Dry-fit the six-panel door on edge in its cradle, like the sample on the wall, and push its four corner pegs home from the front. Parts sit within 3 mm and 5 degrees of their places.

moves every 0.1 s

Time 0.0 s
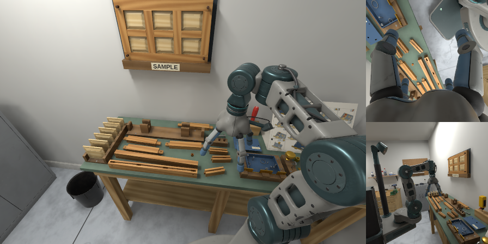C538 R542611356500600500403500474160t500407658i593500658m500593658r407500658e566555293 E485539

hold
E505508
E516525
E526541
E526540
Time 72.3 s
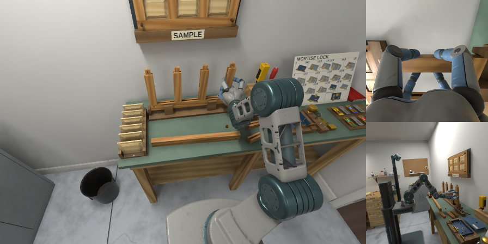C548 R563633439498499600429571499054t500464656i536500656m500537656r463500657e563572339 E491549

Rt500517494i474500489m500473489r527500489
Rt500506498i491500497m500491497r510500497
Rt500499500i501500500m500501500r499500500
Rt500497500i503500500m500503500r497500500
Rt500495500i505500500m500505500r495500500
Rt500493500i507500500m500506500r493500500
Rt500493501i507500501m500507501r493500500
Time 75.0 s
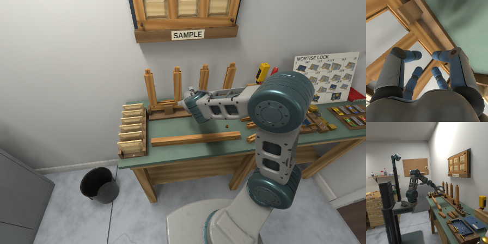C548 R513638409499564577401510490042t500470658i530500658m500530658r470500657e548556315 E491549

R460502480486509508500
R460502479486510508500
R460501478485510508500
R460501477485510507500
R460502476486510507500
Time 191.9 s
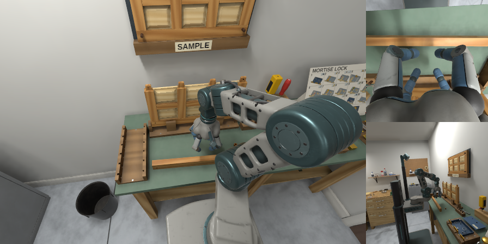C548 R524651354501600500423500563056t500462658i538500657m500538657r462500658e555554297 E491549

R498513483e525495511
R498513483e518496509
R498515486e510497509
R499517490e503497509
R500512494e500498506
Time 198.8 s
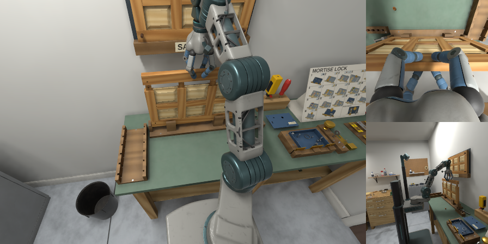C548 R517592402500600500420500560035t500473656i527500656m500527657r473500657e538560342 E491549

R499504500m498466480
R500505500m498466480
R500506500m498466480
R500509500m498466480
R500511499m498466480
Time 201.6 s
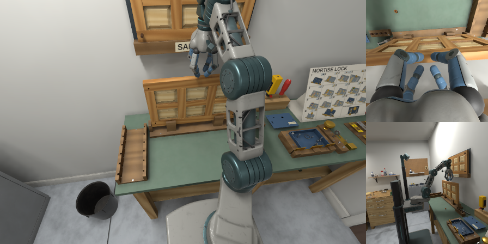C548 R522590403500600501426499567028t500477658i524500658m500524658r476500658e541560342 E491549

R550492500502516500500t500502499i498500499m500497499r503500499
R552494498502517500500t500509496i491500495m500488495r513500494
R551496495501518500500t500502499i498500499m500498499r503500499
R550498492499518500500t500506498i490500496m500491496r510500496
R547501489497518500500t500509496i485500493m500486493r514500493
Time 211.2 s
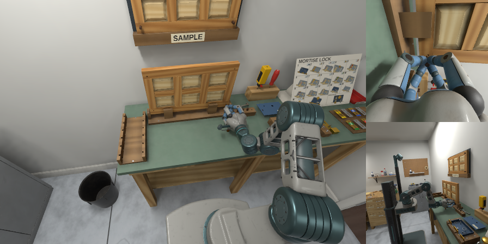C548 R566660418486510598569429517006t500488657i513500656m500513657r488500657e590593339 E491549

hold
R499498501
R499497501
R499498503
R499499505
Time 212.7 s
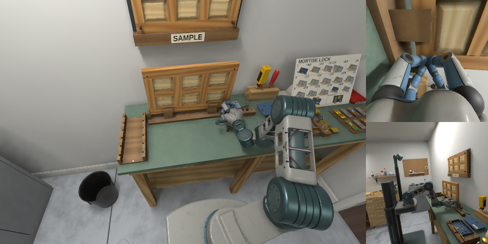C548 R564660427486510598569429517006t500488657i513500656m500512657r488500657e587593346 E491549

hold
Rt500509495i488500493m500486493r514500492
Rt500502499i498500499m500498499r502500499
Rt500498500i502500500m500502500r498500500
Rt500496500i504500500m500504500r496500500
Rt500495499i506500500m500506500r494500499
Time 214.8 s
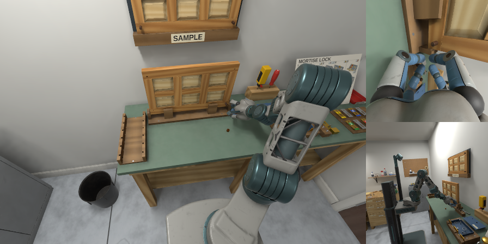C548 R576658420488563577562444555020t500481657i520500657m500520657r480500657e577560331 E491549

R512495505480501497500
R511495506480501497500
R510495507481500496500
R510495507481500496500
R510495507481500497500
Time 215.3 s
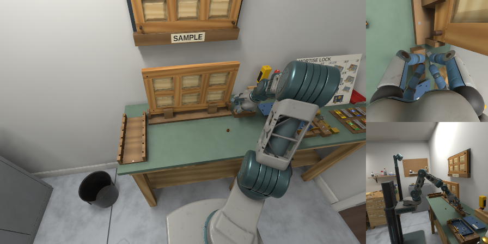C548 R583656422493586550560464571020t500481657i520500658m500520657r480500658e571558332 E491549

R510495507481500497500
R510496507481500497500
R510497508481500497500
R510500509481500497500
R509505508481500497500
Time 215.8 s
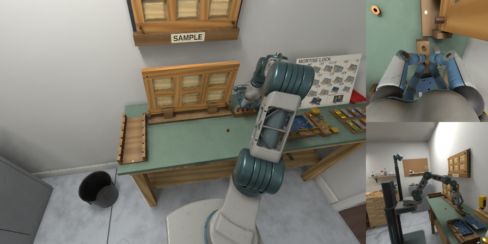C548 R588655425497598517559488580020t500481657i520500658m500520657r480500658e570566346 E491549

R507509506483500497500
R503511504487500497500
R501510502492500498500
R499506501496500499500
hold
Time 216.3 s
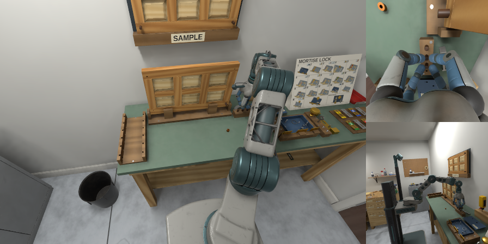C548 R590659426500600500559500581020t500481657i520500658m500520657r480500658e569577359 E491549

R500500500
hold
R500503499
R501510499
R501515499
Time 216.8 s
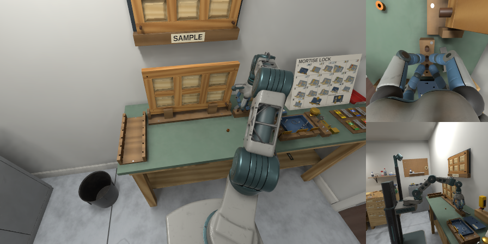C548 R590662426500600500559500581020t500481657i520500658m500520657r480500658e569577359 E491549

R501517499
R500514500
R500507500
R500502500
hold
Rt500504501i494500500m500496501r505500500
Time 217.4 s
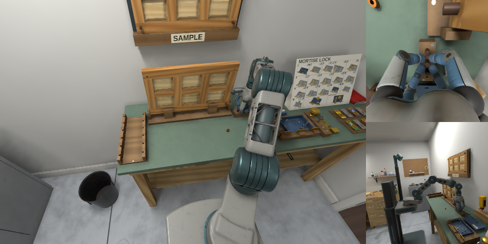C548 R590667425500600500559500581020t500481657i520500658m500520657r480500658e570579360 E491549

hold
Rt500505500m500495500r505500500
Rt500506500i494500500m500494500r505500500
Rt500506500i494500500m500494500r505500500
Rt500501500i499500500m500497500r501500500
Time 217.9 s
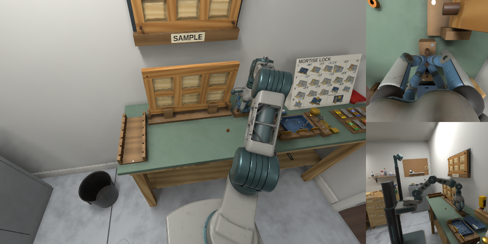C548 R590667425500600500559500581009t500486658i514500658m500515658r485500658e570578360 E491549

Rt500505496i492500495m500492495r508500495
Rt500511493i483500490m500483490r517500490
Rt500516490i476500485m500477485r523500485
Rt500515492i478500486m500478486
R500496500t500514492i478500486r522500487
R500485500
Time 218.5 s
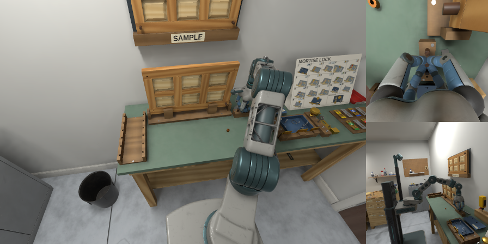C548 R590666425500600500559500581006t500488657i512500657m500513657r487500657e570578360 E491549

R500477500
R500476500
R500481500
R500490500
hold
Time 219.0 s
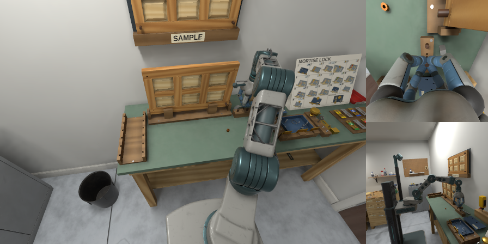C548 R590656426500600500559500581006t500488657i512500657m500513657r487500657e569576358 E491549

hold
R495493497502499501500
R490486492505499501500
R481484482508500501500
R471488474510501502500
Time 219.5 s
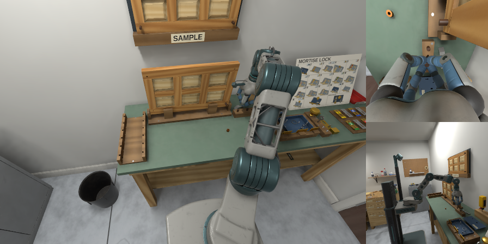C548 R587653423500600505558496581006t500488657i512500657m500513657r487500657e567568350 E491549

R462492469512500502500
R458495468513500502500
R456497468513500503500
R455499469513500503500e486485448
R453499471514499503500e486490449
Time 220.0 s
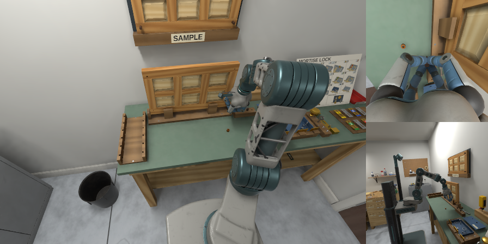C548 R566649408496596529559479578006t500488657i512500657m500513657r487500657e557553323 E491549

R452499474515499503500e485494452
R449497481516500503500e486498457
R452496487516500503500e491501465
R463496493512500503500e508501481
R474497498508500502500e519500496
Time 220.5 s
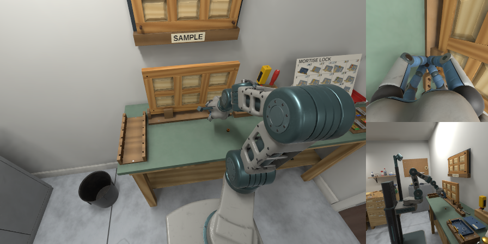C548 R540647398492583556561460568006t500488657i512500657m500513657r487500657e554552303 E491549

R481498500507500501500e518499503
R480497501507499501500e512499505
R477497501508499502500e507499507
R468497503512500502500e497499515
R456497505516500502500e482500524
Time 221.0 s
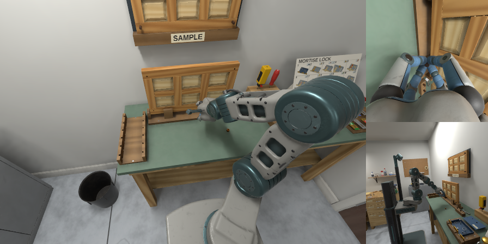C548 R526645399490571570562450560006t500488657i512500657m500513657r487500657e558552307 E491549

R448500505518500503500e463504529
R446503504518500503500e443511529
R446507500518499503500e428520521
R445511496518499503500e424532510
R447515493517500502500e425545499
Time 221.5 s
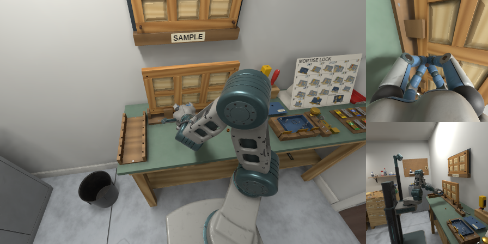C548 R498646401486545588565437542006t500488657i512500657m500513657r487500657e529559318 E491549

R449518490516500502500
R450521490515500502500
R451522491514500502500
R455520493513500502500
R461518496511500502500
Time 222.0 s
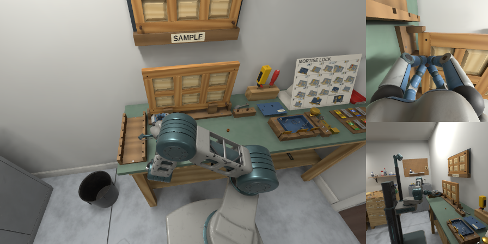C548 R471656396485520597568431525006t500488657i512500657m500513657r487500657e496587314 E491549

R473514502509500501500
R485509508506500501500
R493504513503499500500
R496501514
R499500509
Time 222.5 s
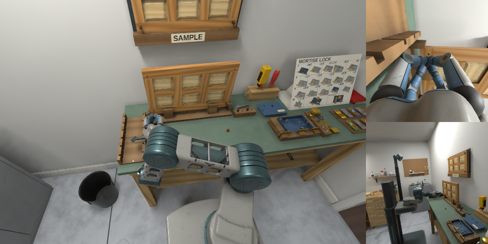C548 R462660401485510598568429518006t500488657i512500657m500513657r487500657e487600317 E491549

hold
R500499500500500500500
hold
hold
R500499501
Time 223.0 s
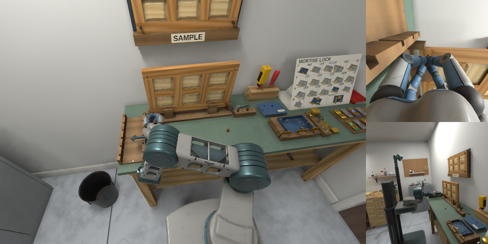C548 R462660402485510598569429518006t500488657i512500657m500513657r487500657e487599317 E491549

R500498503
R499498504
R499498505
R499499506
R499500508
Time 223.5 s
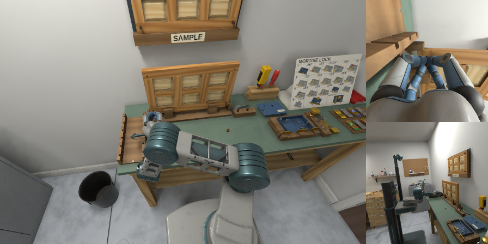C548 R461659404485510598569429518006t500488657i512500657m500513657r487500657e487599319 E491549

R499501510t500513493i478499486m500478486r521499487
R498502513
R498502514
R499502513
R499501508
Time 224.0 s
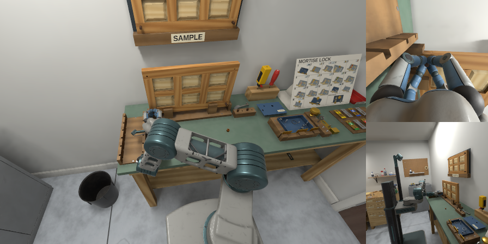C548 R460660411485510598569429518006t500488657i512500657m500513657r487500657e487600324 E491549

hold
hold
Rt500512494i480499488m500480488r520499489
Rt500505497i491500495m500491495r509500495
Rt500499500i501500500m500501500r499500500
Rt500497500i503500500m500503500r497500500
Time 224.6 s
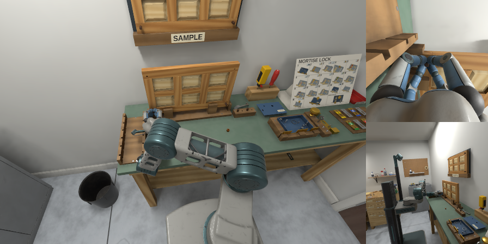C548 R460660411485510598569429518008t500486657i513500657m500513657r485500658e487600324 E491549

Rt500496500i505500500m500505500r496500500
Rt500496499i505500500m500505500r496500499
R501500502t500497500
Ri505500502m500505502r499500500
Ri505500502m500505502
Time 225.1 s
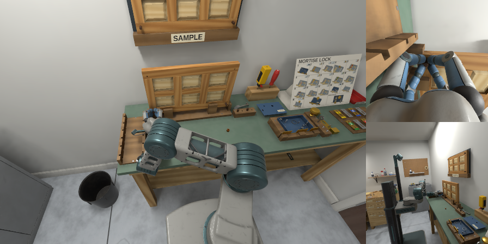C548 R460660411485510598568429518014t500483657i515500656m500516656r481500657e487600324 E491549

R501499493i506500502m500505502
R503498481t500498500i507500502m500507502r499500500
R509496478498500499500i504500501m500503501
R515494486495500499500t500499500i501500500m500501500
R527492496491501499500i499500500m500499500
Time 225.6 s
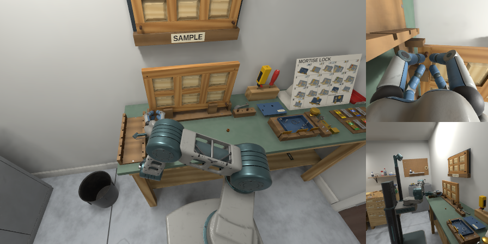C548 R465658403485515598568430522022t500480657i521500658m500521658r481500657e490595319 E491549

R541488503487501498500
R551487506485500498500
R555488508484500498500
R556490508484500497500
R556493507483500497500
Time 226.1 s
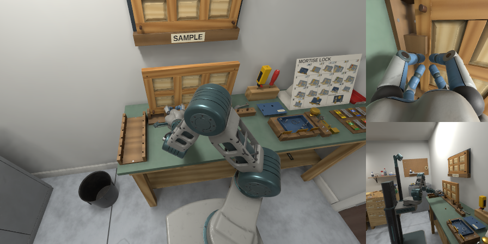C548 R493653406486542590565435540021t500480657i520500658m500520658r480500657e516569323 E491549

R557496505482501497500
R557498503482500497500
R556500502481500498500
R556502502481500498500
R556504502481499497500
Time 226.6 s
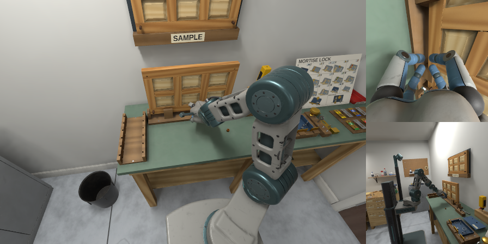C548 R523654407490569571562448559021t500480657i520500658m500520658r480500657e550555320 E491549

R556505503481499497500
R556505505481500498500
R556505507481500498500
R556504509482500497500
R555504512483500497500
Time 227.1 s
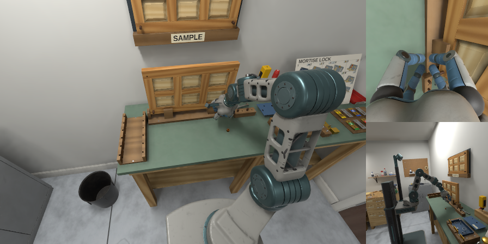C548 R550657409493588547560466573021t500480657i520500658m500520658r480500657e565556322 E491549

R554503516483500498500
R554502518484500498500
R553501520485501497500e517522535
R552500522485501497500
R550500523486500497500
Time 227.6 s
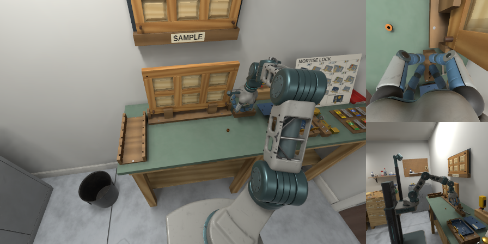C548 R583658420497599516559489580021t500480657i520500658m500520658r480500657e574566340 E491549

R547501525487500497500
R538502520489500498500
R525503514491500498500
R512503508495501498500
R502501504
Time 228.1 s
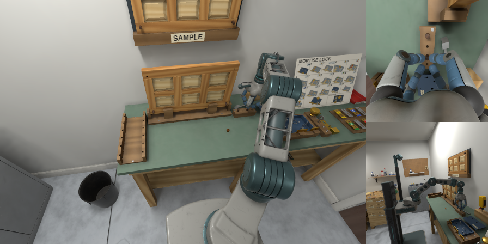C548 R598659426500600500559501581021t500480657i520500658m500520658r480500657e578583358 E491549

hold
hold
R499508501
R499515501
R500517501
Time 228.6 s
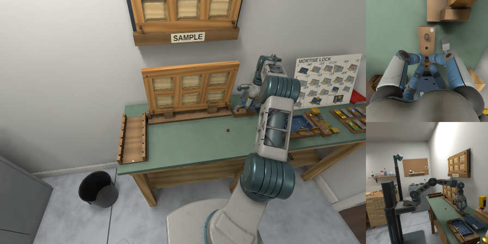C548 R597663427500600500559500581021t500480657i520500658m500520658r480500657e578584359 E491549

R500515501
R500509500
hold
hold
Rt500504500i495500500m500495500r504500500
hold
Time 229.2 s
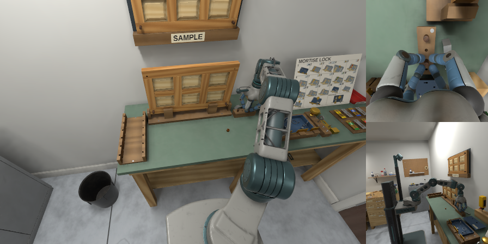C548 R597666427500600500559500581021t500480657i520500658m500520658r480500657e578585359 E491549

Rt500504500i495500500m500495500r504500500
Rt500504500i494500500m500495500r505500500
Rt500504500i494500500m500495500
Rt500505500i494500500m500495500r505500500
Rt500503498i494500497m500495497r505500497
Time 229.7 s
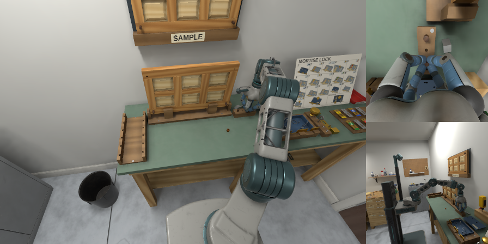C548 R597666427500600500559500581009t500486658i513500659m500514659r485500658e578585359 E491549

Rt500508495i486500491m500486492r514500492
Rt500513491i478500485m500478486r521500486
Rt500514492i477500485m500478486r522500486
R500498500t500513493i478500486r521500487
R500489500
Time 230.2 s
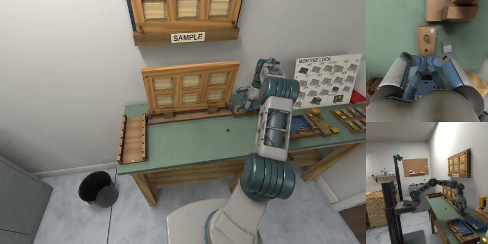C548 R597666427500600500559500581006t500487656i512500657m500512657r487500657e578585359 E491549

R500480500
R500476500
R500478500
R500487500
hold
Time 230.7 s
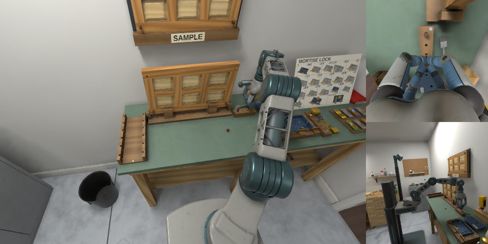C548 R597656427500600500559499581006t500487656i512500657m500512657r487500657e577582358 E491549

hold
R499500500
R499498500
R500491500504500501500
R500483499509500501500
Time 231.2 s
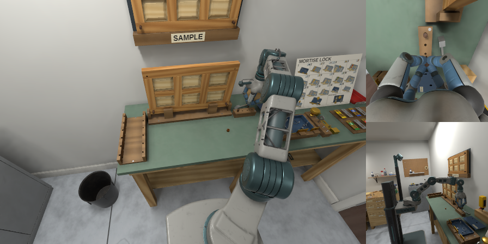C548 R597655427500600502559498581006t500487656i512500657m500512657r487500657e578581357 E491549

R499479497514500502500e510474468
R495479497517500503500
R495483496518500504500
R494486495519500504500
R494487494519500504500
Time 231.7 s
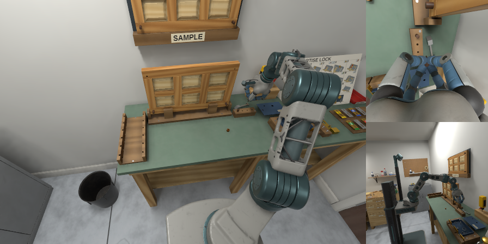C548 R595644426495593535560474576006t500487656i512500657m500512657r487500657e581566338 E491549

R494486494519499504500
R494485494519499503500
R493484493519500503500
R491483492519500503500
R490482492519500503500
